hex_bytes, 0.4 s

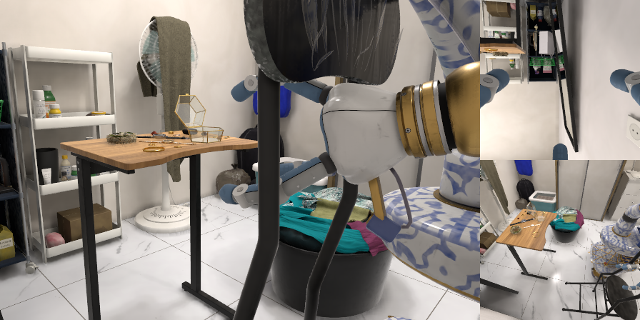R 20 71 375, -80 28 54, -60 -47 -65, 111, tips 0 -63 146, 54 32 147, -55 32 147. Base. Camera 875, 0 21 98, 100 -2 0

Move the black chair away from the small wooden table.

8A783F7488557E482C37C800800800800800800800800800800800800
